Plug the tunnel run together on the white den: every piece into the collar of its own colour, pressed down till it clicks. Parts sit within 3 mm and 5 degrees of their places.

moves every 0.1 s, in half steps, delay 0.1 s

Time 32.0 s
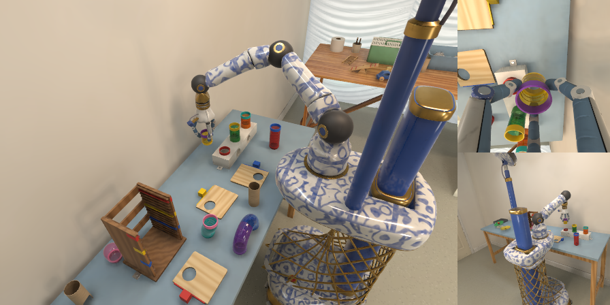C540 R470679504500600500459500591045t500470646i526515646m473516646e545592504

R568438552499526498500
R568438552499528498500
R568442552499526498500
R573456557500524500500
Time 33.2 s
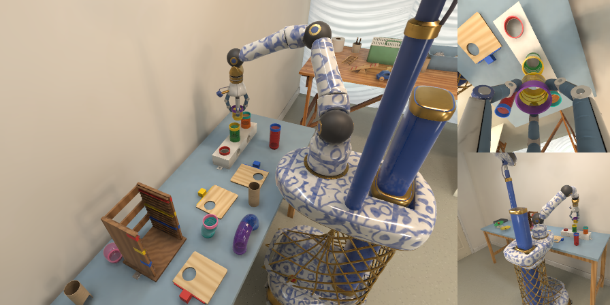C540 R505667530501600500496500600045t500470646i526515646m473516646e577578506

R500502500
hold
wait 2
R492506492
R484514486499502502500
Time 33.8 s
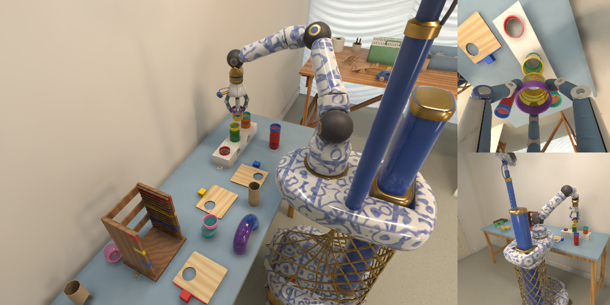C540 R505667530501600500496500600045t500470646i526515646m473516646e577578506

R482520486
R487520489
R490518492
R495518495
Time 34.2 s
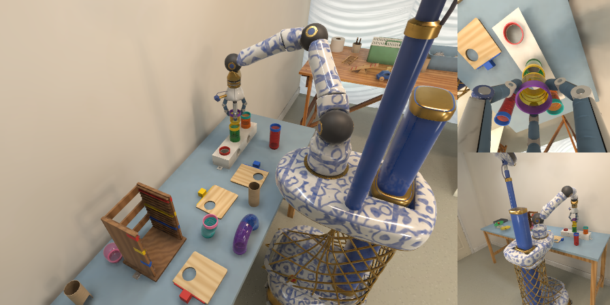C540 R501671527500600499496501600045t500470646i526515646m473516646e575580507

R499520498
R500518500
R500518500
R500516500
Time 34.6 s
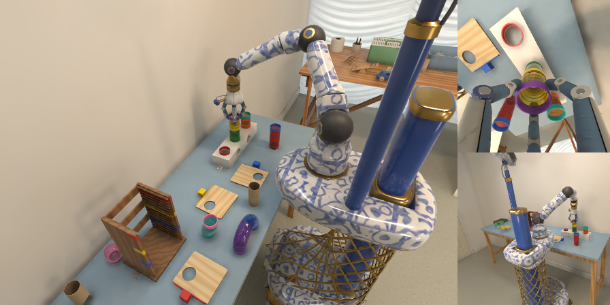C540 R501675527500600499497501600045t500470646i526515646m473516646e573582508

R500510500
hold
hold
R500514500t500525489i470483483m530482483
